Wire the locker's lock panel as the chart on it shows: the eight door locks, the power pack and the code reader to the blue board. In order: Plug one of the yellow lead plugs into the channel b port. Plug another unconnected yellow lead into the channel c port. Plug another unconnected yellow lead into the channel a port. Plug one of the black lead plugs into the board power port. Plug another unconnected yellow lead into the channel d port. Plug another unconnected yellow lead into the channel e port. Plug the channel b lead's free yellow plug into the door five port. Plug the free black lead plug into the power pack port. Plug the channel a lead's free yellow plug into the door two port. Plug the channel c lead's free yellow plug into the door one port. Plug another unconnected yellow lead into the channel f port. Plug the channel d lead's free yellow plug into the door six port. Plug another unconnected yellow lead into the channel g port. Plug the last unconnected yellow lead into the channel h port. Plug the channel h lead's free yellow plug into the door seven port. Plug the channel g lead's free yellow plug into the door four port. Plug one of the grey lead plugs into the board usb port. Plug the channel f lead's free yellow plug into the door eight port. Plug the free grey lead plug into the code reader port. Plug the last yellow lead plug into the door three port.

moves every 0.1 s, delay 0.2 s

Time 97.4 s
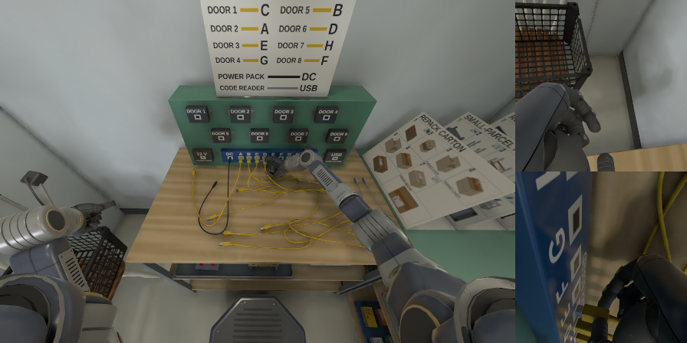C549 R503642391414503551502600497002t517535606i519558609m507546563r490543556l478541551e572608291 L378618318523566571591459508014t517474607i517433608m506456574r490460566l479461560e414629233 E500548

R501498501
R501497501
R501496503
R501497505
R501497507
R501496509
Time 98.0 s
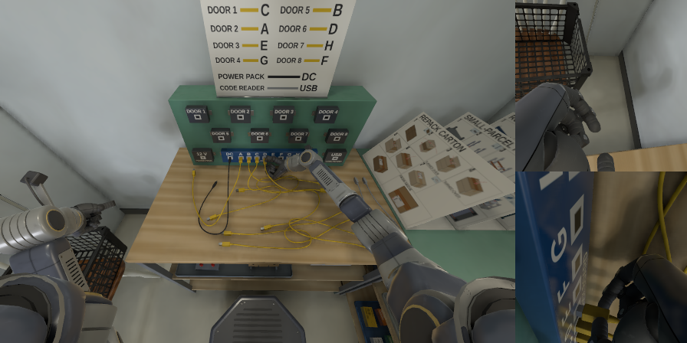C549 R503642391414503550502600497002t517535606i518558609m507546563r490543556l478541551e572607292 L378618318523566571591459508014t517474607i517433608m506456574r490460566l479461560e414629233 E500548

R501496510
R501496510
R502496509
R502495509
R502496508
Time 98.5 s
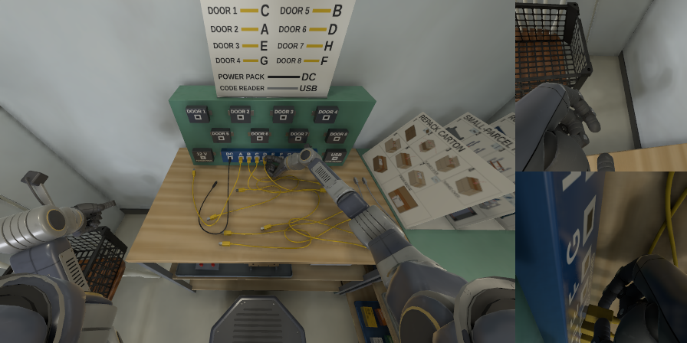C548 R503642393414503550502600497002t514535606i518558610m507546563r490543556l478541551e570606294 L378618318523566571591459508014t517474607i517433608m506456574r490460566l479461560e414629233 E500548

R501497505
R501497503
R501498500e504498500
hold
hold
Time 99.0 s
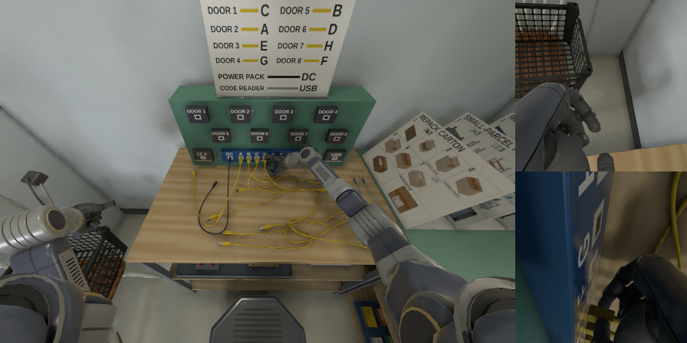C549 R503641394414503551502600497002t515535606i518558610m507546563r490543556l478541551e571605294 L378618318523566571591459508014t517474607i517433608m506456574r490460566l479461560e414629233 E500548

hold
R500498500t505520488i505479484m500499501r500499500
Rt504510495i502490492m500499505r499500503l501498502
Rt503497501i500504497m500499507r500496506l501499504
R500498499t502492500i499510498m500498509r500498505l501499505
Rt502491501i499511499m500499507r500499503l500499504
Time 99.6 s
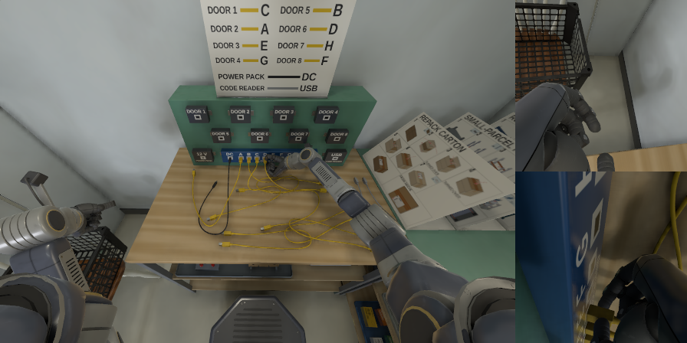C549 R503641393414503551502600497001t515535606i518558609m507545565r490543558l478540552e571605294 L378618318523566571591459509014t517474607i517433608m506456574r490460566l479461560e414629232 E500548

Rt500492501r500500502l500499503
Rt500497500i500502500r500500502l500500504
Ri500499500r500500502l501500503
Rr500500502
R501499498r500500502
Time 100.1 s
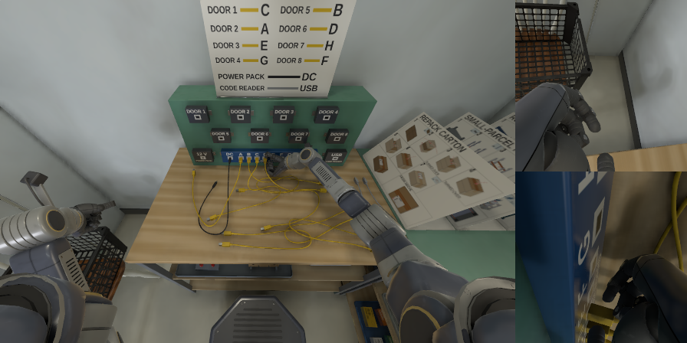C549 R503641393414502551502600498015t517526606i517568608m507543574r490541564l479539559e571605294 L378618317523566571591459508014t517474607i517433608m506456574r490460566l479461560e414629232 E500548

hold
R500500498
hold
hold
hold
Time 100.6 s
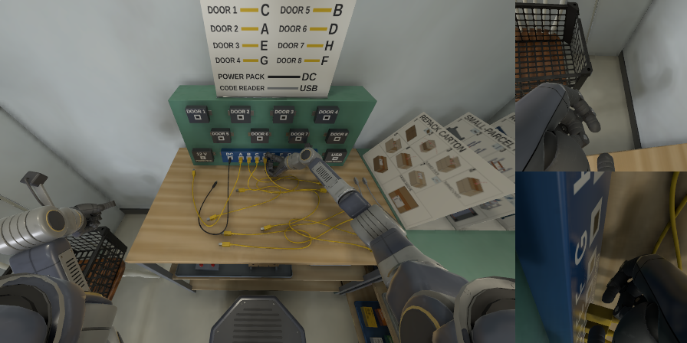C549 R503641393414502551502600498015t517526606i517568608m507543574r490540566l479539560e571606293 L378618317523566571591459508014t517474607i517433608m506456574r490460566l479461560e414629232 E500548

R504499495
R508498489
R513496481502498498500
R517494473504495495500t500503500i500498500
R520491464507490491500t500504499i500496499l500500499
R519487457511484487500t500502500i500498500l500500499e528504474
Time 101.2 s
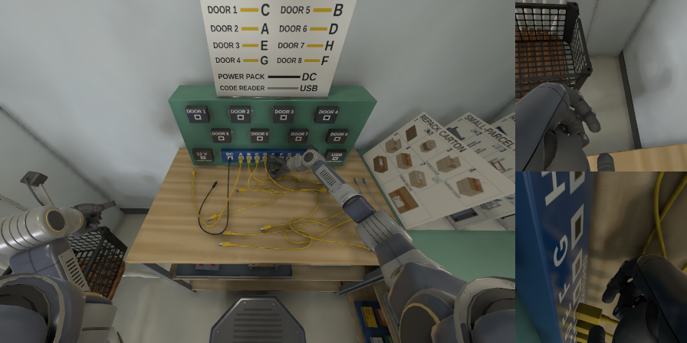C549 R507640387413504549504600500015t517526606i517568608m507543574r490540566l479539560e578609286 L378618317523566571591459508014t517474607i517433608m506456574r490460566l479461560e414629232 E500548

R510486452516478481500t501504498i501495498m500500499r500500499e527500477
R498487449519474477500t500500501i500500501m500500501r500500501l500500501e523497482
R485492448520473476500t500499501i500501501l500500501e517495489
R474497449519473476500r500500501e511494496
R465501451518474477500e503493506
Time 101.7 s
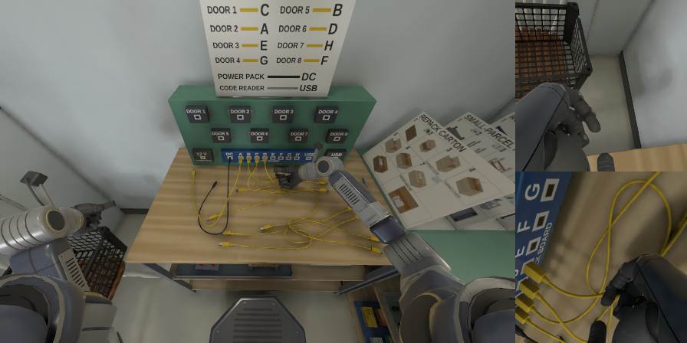C549 R510635358406529515533587537009t517529606i518564608m507543574r490540566l479539560e591609275 L378618318523566571591459508014t517474607i517433608m506456574r490460566l479461560e414629233 E500548

R459504454518475479500e496492514
R456507456517477480500e489492521
R455507457516478480500e481491528
R455507456516478480500e472491533
R455508455516478481500e464490535
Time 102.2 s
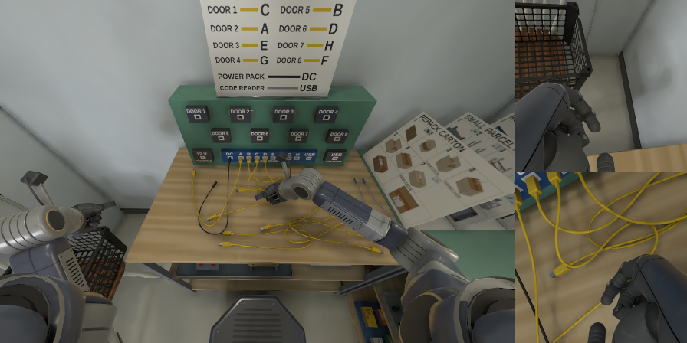C549 R491639335422562492536556575011t517528606i518565608m507543575r490540566l479539560e587605283 L378618318523566571591459509014t517474607i517433608m506456574r490460566l479461560e414629233 E500548

R459509458516479482500e457490533
R465511462514480483500e454491528
R474513470511484486500e461494519
R484515480508489490500e472498510
R493514491505494495500e486500503
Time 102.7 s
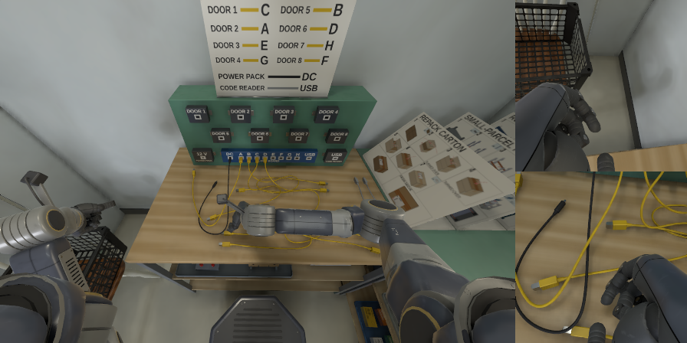C549 R470645312453588488515521597011t517528606i518565608m507543575r490540566l479539560e566600299 L378618318523566571591459509014t517474607i517433608m506456574r490460566l479461560e414629233 E500548

R499511497502498498500
R501506500
R501502499
hold
hold
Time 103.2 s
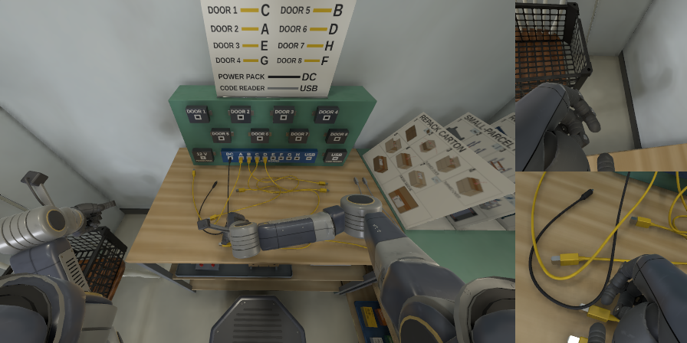C549 R467651309461592491509514599011t517528606i518565608m507543575r490540566l479539560e562601300 L378618318523566571591459509014t517474607i517433608m506456574r490460566l479461560e414629233 E500548

hold
hold
R501499500
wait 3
R502503501500499501500
R504507503500498503500
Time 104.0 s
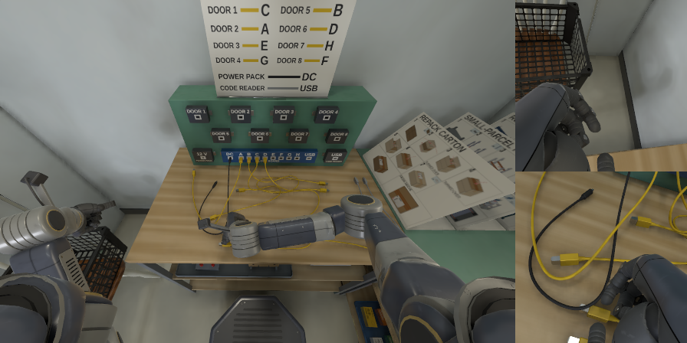C549 R467651309461591491509514599011t517528606i518565608m507543575r490540566l479539560e562601300 L378618318523566571591459509014t517474607i517433608m506456574r490460566l479461560e414629233 E500548

R506512506501498504500
R506516506501497504500
R504517504500498503500
R502515501500499502500e505503496
R501511500
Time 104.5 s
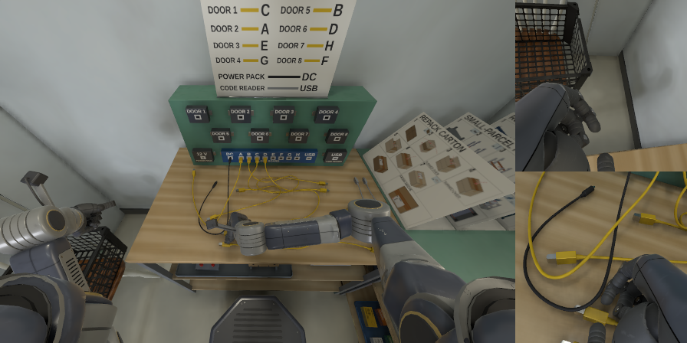C549 R468658312456589489504514599011t517528606i518565608m507543575r490540566l479539560e568604296 L378618318523566571591459508014t517474607i517433608m506456574r490460566l479461560e414629233 E500548

R501506500t500504500i500496500
R502505499t499505500i500495500
R501505499t499505500i501495500
Ri501495500
Ri500495500
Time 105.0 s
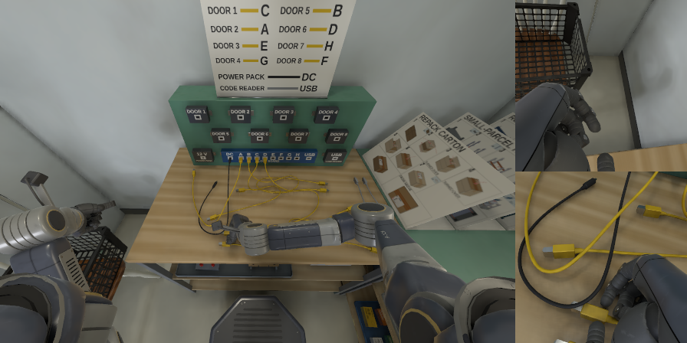C549 R469661313455588489503514599006t519532606i518562608m507543575r490540566l479539560e569604296 L378618318523566571591459508014t517474607i517433608m506456574r490460566l479461560e414629233 E500548

Rt498502501i500495500
Rt499502499i501496498m500500499l500500499
Rt499511494i502489493m500500497r500500497l500500498
Rt501519489i504483487l501500497
Rt501520489i505481486m500500497r500500497
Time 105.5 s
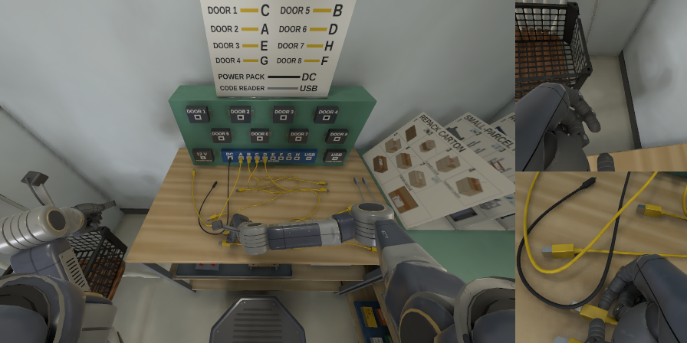C549 R469661313455589489503514599002t520533606i518558608m507543573r490540566l478539559e569604296 L378618318523566571591459508014t517474607i517433608m506456574r490460566l479461560e414629233 E500548

R501503498t501521489i505479485m500500497r500500497l501501497
R501499498m500500497r500500497
R501493498m500500497r500500497l500500498
R502482500500501501500t500520488i505478484m500500497r500500497l500500498
R505471502499503502500t499516491i504481487m500500497l500500498e507489506
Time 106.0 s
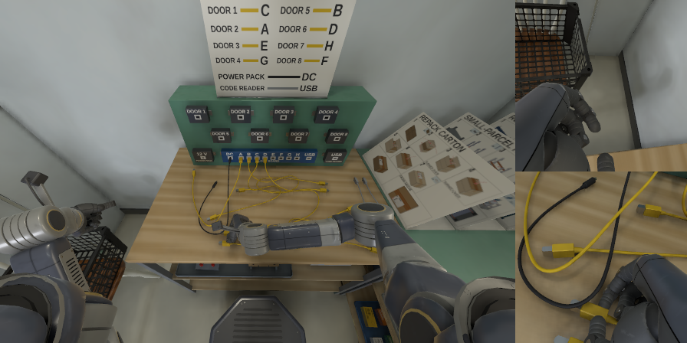C549 R469660312455589489503514599001t520535606i518558609m507543569r490540561l479540555e569604296 L378618318523566571591459509014t517474607i517433608m506456574r490460566l479461560e414629233 E500548

R511461505496505504500t499512494i504485490m500500497r500501497l500501498e513486505
R516456509494507507500t498508496i502488492m500500497l500501498e520487500
R522457514491510510500t499509495i503487491m500500497r500501498l500501498e528490494
R528461519488513512500t499512494i503485490m500501498e533493487
R535467524486516515500t500514492i504483488r499501499l500501499e536497478
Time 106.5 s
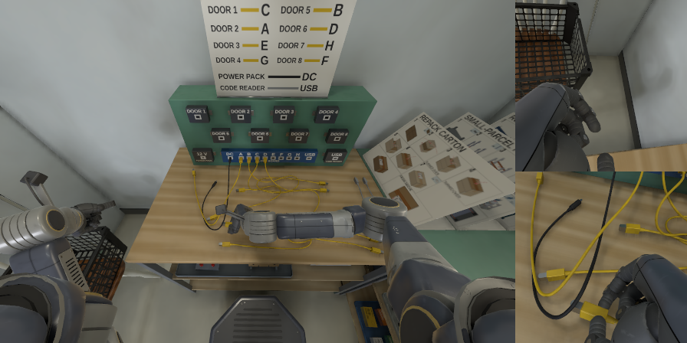C549 R474641316447584488511521597001t519534606i518558609m507544564r490541557l478541552e578598296 L378618318523566571591459508014t517474607i517433608m506456574r490460566l479461560e414629233 E500548

R538474528484518517500t500514493i503484489m500501499
R540482531483520519500t500511494i502486490r499501499
R540488534482521520500t500509496i502488492r500501499
R535495536481522520500e512513474
R529503538481522520500t500510495r500501500e503513482
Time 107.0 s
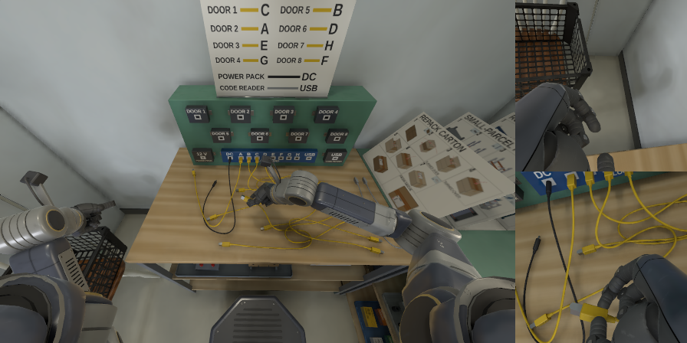C549 R494625334417555491530559575002t518534606i519558609m507545562r490542556l478542551e595601280 L378618318523566571591459508014t517474607i517433608m506456574r490460566l479461560e414629233 E500548

R523512539481522521500t500512494i503485490e495517487
R519517540481523521500t501514492i504484488e489518492
R516519540480523521500t502516491i504482486e485516498
R514520540480523520500t502518490i504480485e483512502
R513521539482522519500t502520488i505479483e483509506
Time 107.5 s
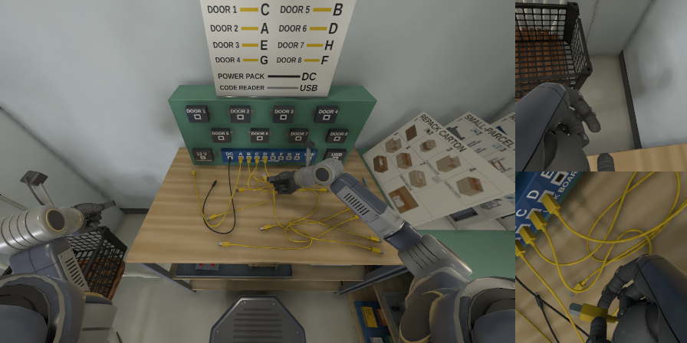C549 R506629354403522514525589538002t518534606i518558609m507545562r490543556l478542551e592609274 L378618318523566571591459509014t517474607i517433608m506456574r490460566l479461560e414629233 E500548

R511520538484520517500
R509517533487515513500
R506514527491511510500
R503509519496507505500
R501505510t501519489i504480484
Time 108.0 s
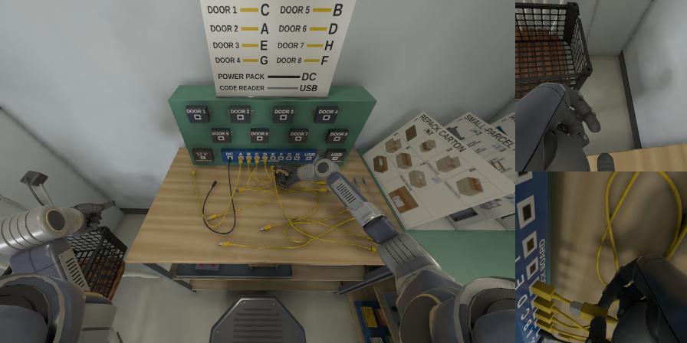C549 R512639376410500544501600503002t519534606i519558609m507545562r490543556l478542551e583612279 L378618318523566571591459509014t517474607i517433608m506456574r490460566l479461560e414629232 E500548

R501502504500501500500t501516491i504481486
R501500501t500512494i503485489m500501499r500501499l500500499
Rt500508496i502488492
hold
Rm500500501
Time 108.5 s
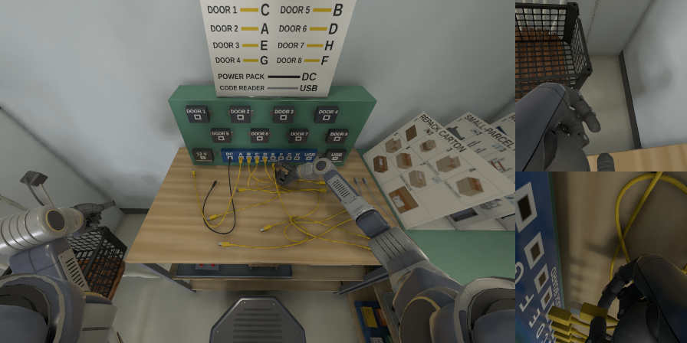C549 R513642381412498548498600500002t519534606i518557609m507546562r490544555l478542550e581612281 L378618318523566571591459508014t517474607i517433608m506456574r490460566l479461560e414629232 E500548

R500499502499499500500
R500499507498499499500
R500498511498499499500
R500498514499499499500
R500499513
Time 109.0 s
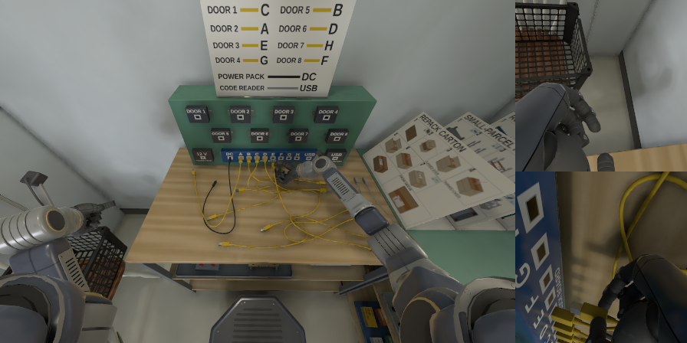C549 R513642384412500547499600498002t519534606i518557609m507546562r490544555l478542550e580609285 L378618318523566571591459509014t517474607i517433608m506456574r490460566l479461560e414629232 E500548

R500499511
R500499508
R501499505
Rt501511495i503486490r500499501l501500501
Rt502513494i504484488
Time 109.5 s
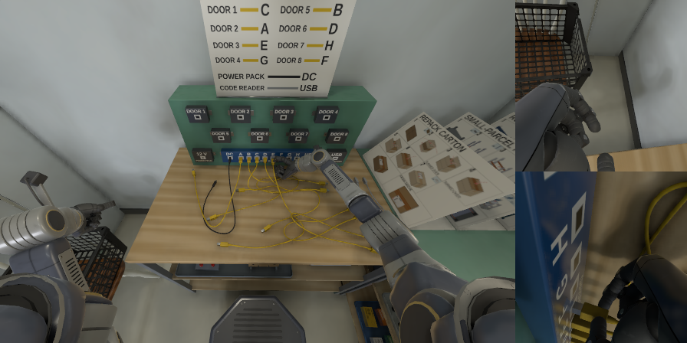C549 R512642390411501546500600498002t518534606i518558609m507546562r490544555l478542550e576606291 L378618318523566571591459508014t517474607i517433608m506456574r490460566l479461560e414629233 E500548

R500499501t502515493i504483487
Rt502517491i504481485
Rt502520489i505478483
R500499502
R500498504t502520489
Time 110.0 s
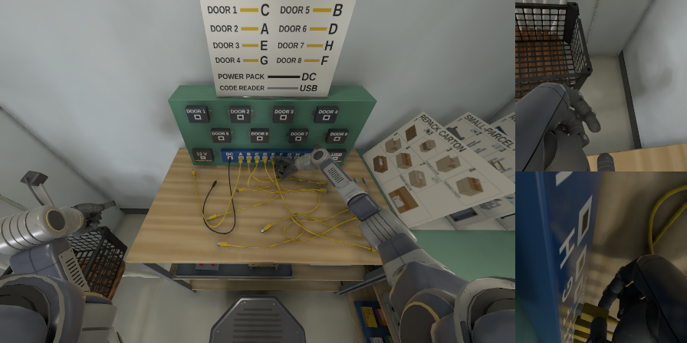C549 R513641390411501546500600498002t518534606i518558609m507546562r490543556l478542551e576606291 L378618318523566571591459508014t517474607i517433608m506456574r490460566l479461560e414629233 E500548

R501497506500500500500t503520489
R501497508
R501497510
R501496510
R501496509
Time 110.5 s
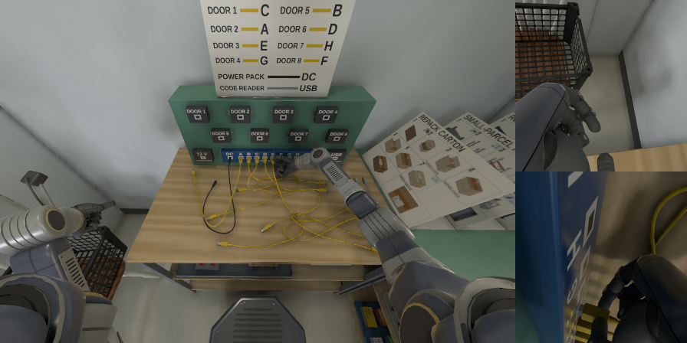C548 R512642392411502546500600497002t516534606i519558609m507546562r490543556l478542551e574605294 L378618318523566571591459508014t517474607i517433608m506456574r490460566l479461560e414629233 E500548

R501496507
hold
R500497507t504520487i505479484
R500497505
R500498502
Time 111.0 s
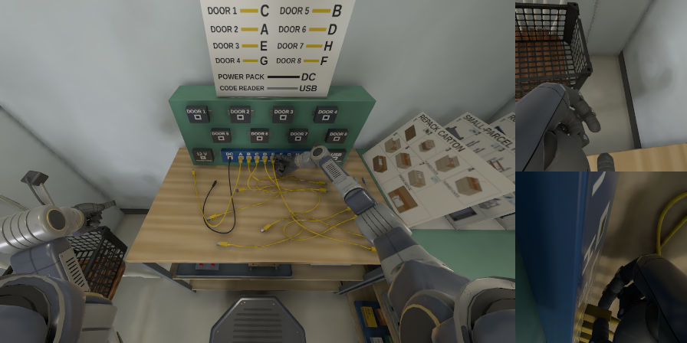C548 R513641394411502546500600497002t516534606i518558609m507546562r490543556l478542551e573604295 L378618318523566571591459508014t517474607i517433608m506456574r490460566l479461560e414629233 E500548

hold
hold
hold
R500498501t502511494i502488493e502497502
R500498500t500499500i500499500
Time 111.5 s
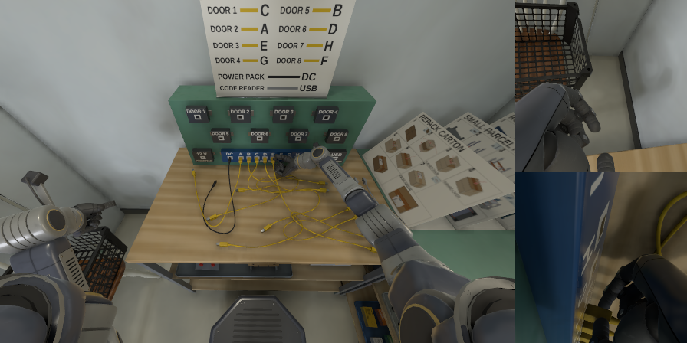C549 R513641393411501546500600497002t516535606i518558609m507546562r490543556l478542551e574604294 L378618318523566571591459508014t517474607i517433608m506456574r490460566l479461560e414629233 E500548

Rt500498500i500501500
Rt500497500i500503500
Rt500495502i499504500
R500499498t500492501i499509499m500499503r500499502l500499501
Rt501495501m500498507r500498504l501497503
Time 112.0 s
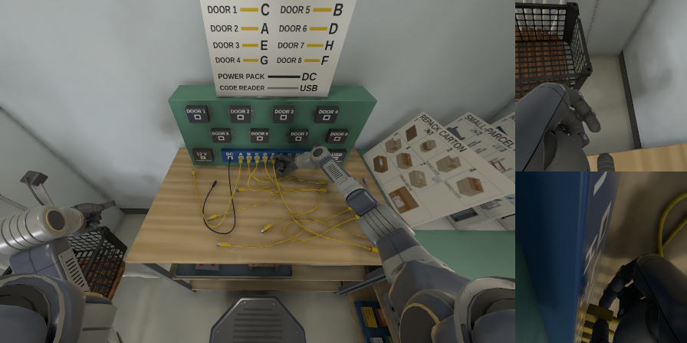C549 R513641393411501546500600498007t516531606i518561609m507546562r490543556l478542551e575604293 L378618318523566571591459509014t517474607i517433608m506456574r490460566l479461560e414629232 E500548

Rt501497500m500498507r500499503l501498505
Ri500501499m500499507r500499506l500499503
R503499495m499500505l500500502
R505499491r500499505l500500503
R508496485502498499500m500500502r500500502
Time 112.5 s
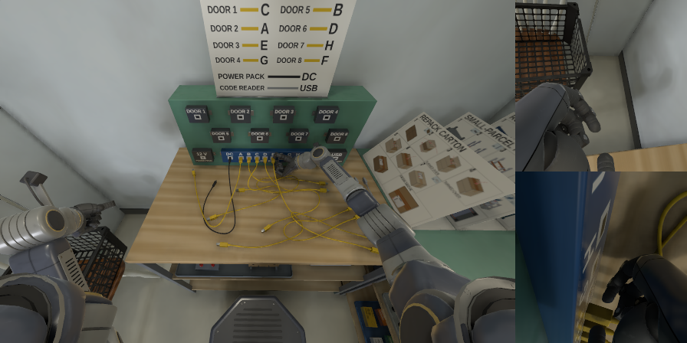C549 R513641392411501546500600498015t517526607i517568608m507543572r490541563l478539555e576604292 L378618317523566571591459509014t517474607i517433608m506456574r490460566l479461560e414629232 E500548

R509491479504496496500t501503499i500498500r500500502l500500504
R505483474509492492500i501497499l500500502
R498476471515486488500t500501499i500499500
R489473471521481483500t500504499i500496499r500500499e518494492
R480473472525477480500t500500501i500500501r500499500e516489498
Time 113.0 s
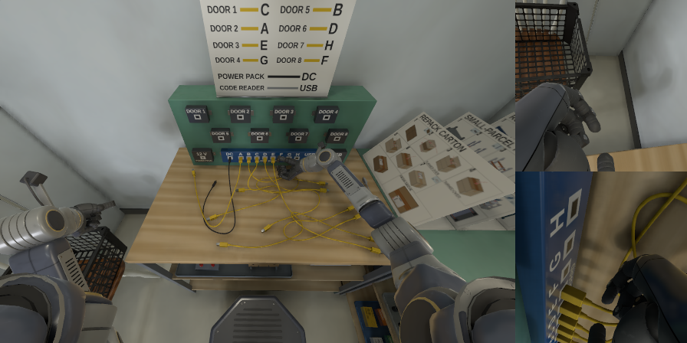C549 R514633378406508532514598517012t517528606i518566607m507543574r490541566l478539559e585607284 L378618318523566571591459508014t517474607i517433608m506456574r490460566l479461560e414629232 E500548

R475479472527475478500t500502499i500497499r500500499e511489501
R474489471528474477500t500499501i500501501r500500501e507491502
R473498471529474476500t500499500e505492502
R473505470529474476500e503494503
R473509469529474477500e501495504
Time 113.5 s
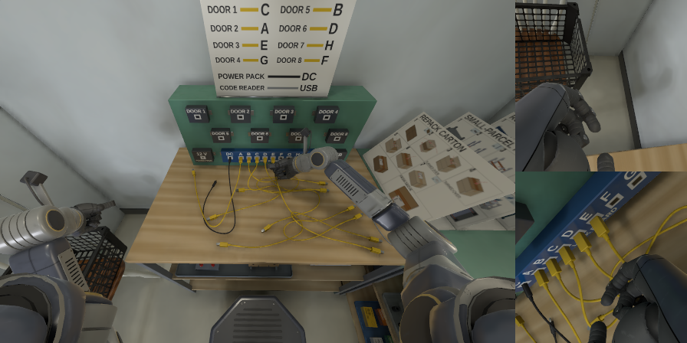C549 R502628363408539501530567568010t517529606i518565608m507543574r490540566l478539559e591602284 L378618318523566571591459508014t517474607i517433608m506456574r490460566l479461560e414629232 E500548

R472512468529474477500e499496505
R472513468528475477500e495496507
R472513469527476478500e492497509
R476516474523479481500e490500508
R482521481518484485500e490505505
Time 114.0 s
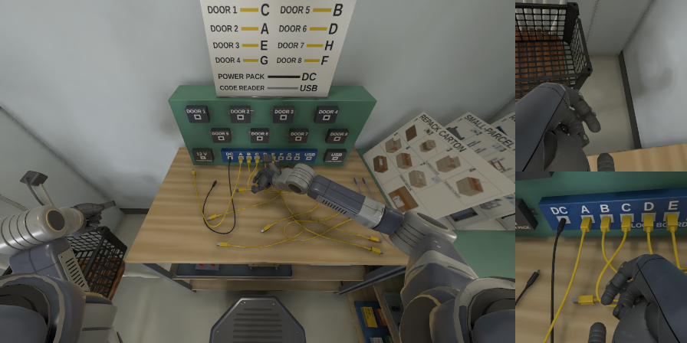C549 R488636346437578495504510599011t517529606i518565608m507543574r490540566l478539559e589600287 L378618318523566571591459508014t517474607i517433608m506456574r490460566l479461560e414629232 E500548

R488526490512489491500e491509500
R493530499507494495500e491511497
R497529507e491509499
R498525515e490505503
R498517522e489499509
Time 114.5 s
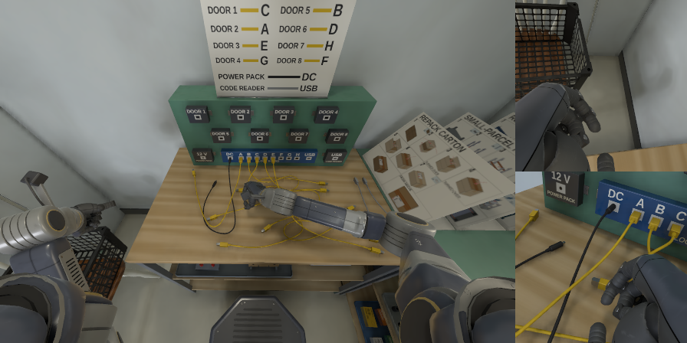C549 R482651343452588501485491598011t517529606i518565608m507543574r490540566l478539559e584604288 L378618318523566571591459509014t517474607i517433608m506456574r490460566l479461560e414629233 E500548

R497509526e488493514
R497504526
R497500524
R498498518
R499498511
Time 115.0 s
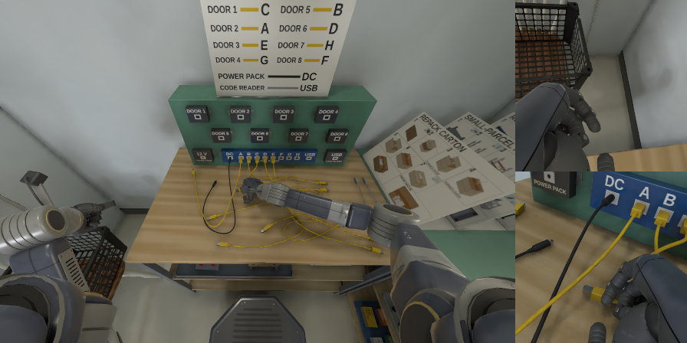C549 R480656358452588501486491599011t517529606i518565608m507543574r490540566l478539559e578600294 L378618318523566571591459509014t517474607i517433608m506456574r490460566l479461560e414629232 E500548

R500499505
hold
hold
R501500502499500500500
R500501506498501499500
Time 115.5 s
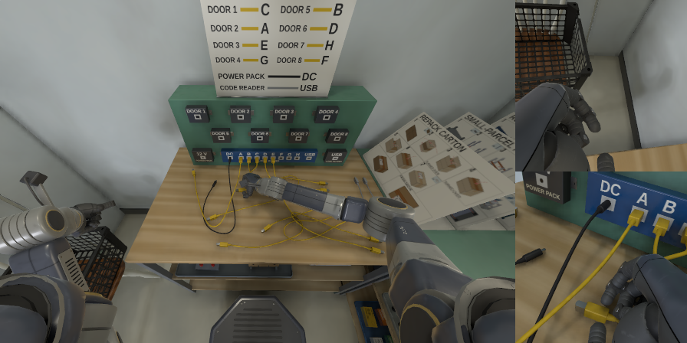C549 R479656360452588501486491599011t517529606i518565608m507543574r490540566l478539559e576599296 L378618318523566571591459508014t517474607i517433608m506456574r490460566l479461560e414629232 E500548

R500505507498501499500
R499510505498501499500
R500510502e494498504
R501507499499500500500t500504500i500496500e497499502
R502504499t500505500i500495500e499500500
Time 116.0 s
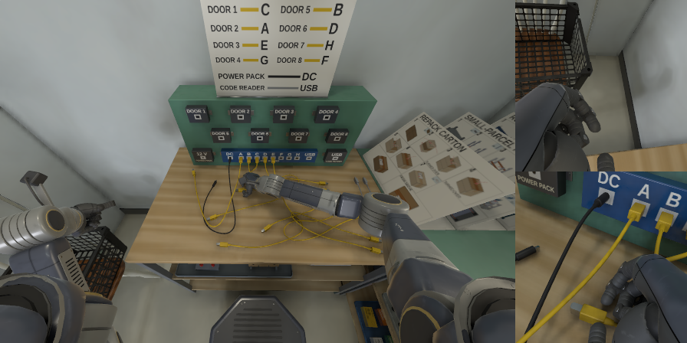C549 R479660363453588499487495599011t517529606i518565608m507543574r490540566l478539559e573597299 L378618318523566571591459509014t517474607i517433608m506456574r490460566l479461560e414629232 E500548

Ri500495500
Ri501495500
Ri500495500
Rt500502500i500497500
Rt501506497i502492496m500500499r500500499l501500499
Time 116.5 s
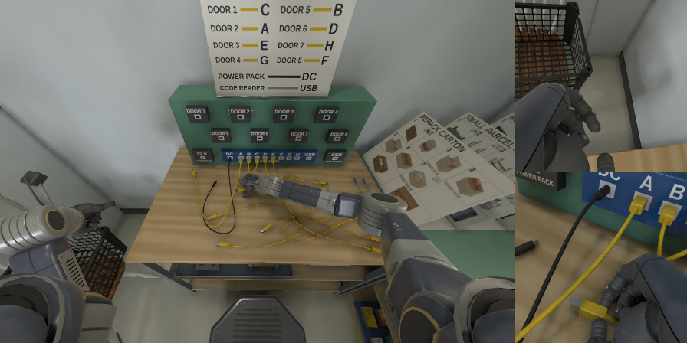C549 R479661363453588498487495599003t517533606i518559608m507543574r490540566l478539559e572597299 L378618318523566571591459509014t517474607i517433608m506456574r490460566l479461560e414629232 E500548

Rt502515492i503484490m500500497r500500497l501500497
Rt503521487i505479485
Ri504479485m500500497r500500497
Rt503521487m500500497r500500497l501500498
R500498497t503522486i505478484m500500497l501501498
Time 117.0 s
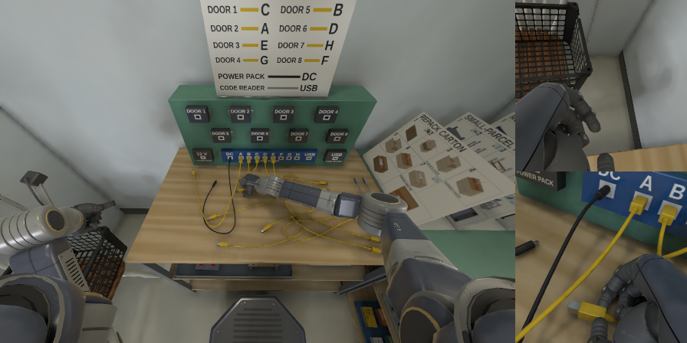C549 R479661363453588498487495599001t517534606i519558609m507543571r490540563l479539557e573597299 L378618318523566571591459509014t517474607i517433608m506456574r490460566l479461560e414629232 E500548

R500496493m500500497r500500497l500500498
R501494487m500500497r500500497l500500498
R501492480
R501490474500500501500m500500497r500501497l500501498
R502487472499501501500e513506489
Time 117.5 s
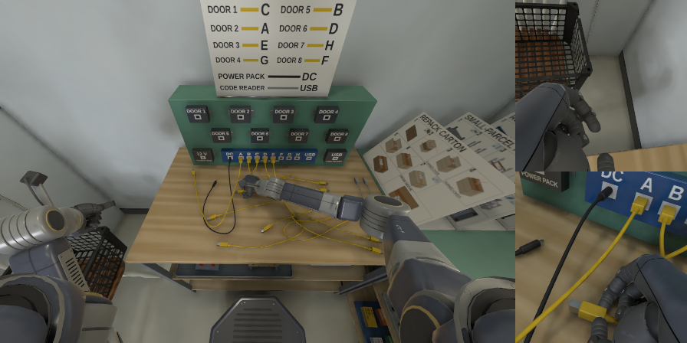C549 R479658356453588498487495599001t517534607i518558609m507543566r491540559l479540553e575599296 L378618318523566571591459508014t517474607i517433608m506456574r490460566l479461560e414629232 E500548

R506480479497503502500e514498493
R510473489495505504500m500501499r499501499l500501499e515492497
R511466500491508507500e513487502
R509461507488511510500e510485505
R503461510484514513500m500501499r500501499e503488506
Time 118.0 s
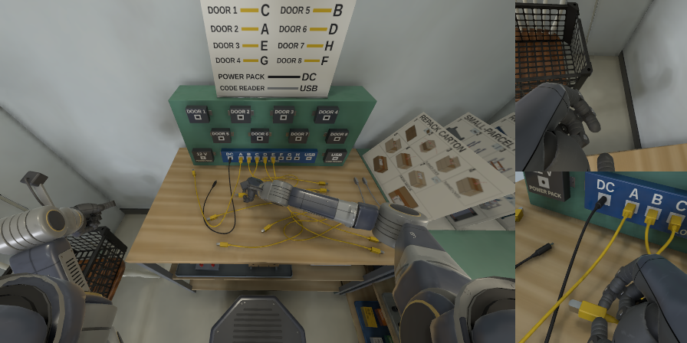C549 R483644350445583495498505600001t517534607i518558609m507544563r490542557l478541551e583599293 L378618318523566571591459508014t517474607i517433608m506456574r490460566l479461560e414629233 E500548

R498464509481517515500e497494506
R492467507479519517500e492499505
R489469506478520519500e489502505
R486473507478521519500e486503506
R485477509478521518500e483504507
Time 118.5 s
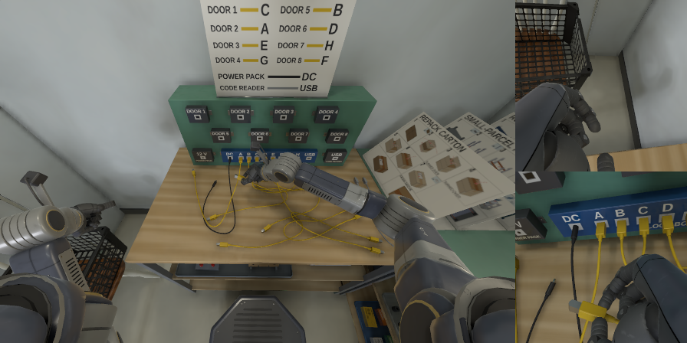C549 R479626354421561491521541589002t517535607i518558609m507545563r490542556l478541551e581596295 L378618318523566571591459508014t517474607i517433608m506456574r490460566l479461560e414629232 E500548

R484482512477521519500e481505506
R483487515477521519500e479506506
R481490516478522519500e477505506
R480491517478522519500e476504506
R480492518478521519500e475503506
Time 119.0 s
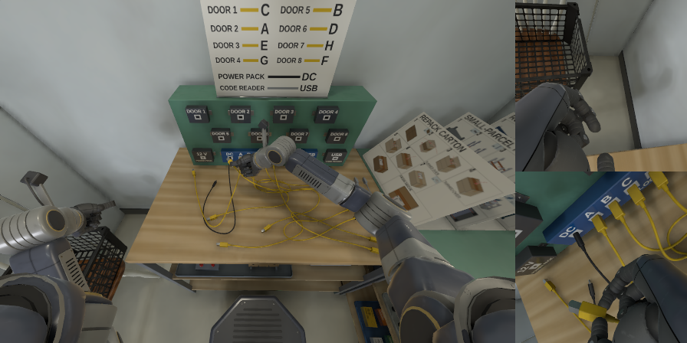C549 R467615364404525511527585545002t517535607i518558609m507545563r490542556l478541551e570599299 L378618318523566571591459509014t517474607i517433608m506456574r490460566l479461560e414629232 E500548

R480493518478521519500e475502506
R481494519479520517500
R482495519481518516500
R486498518485514512500
R491501517490510508500
